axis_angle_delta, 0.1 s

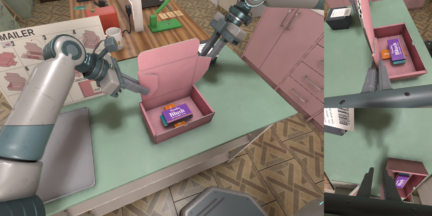R 646 -178 138, 10 49 -87, -98 19 -1, 24. L 647 88 135, -14 -65 -75, -98 20 0, 5. Base. Camera 305 245 552, 48 -32 -82, -56 -83 0

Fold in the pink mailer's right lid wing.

right position: -1.6 0.0 0.1; rotation: 0.04 0.12 0.99 0.5; gripper: 2.8
left position: 0.0 0.0 0.0; rotation: 0.69 -0.30 0.66 0.3; gripper: 0.0
base: 0.0 0.0 0.0
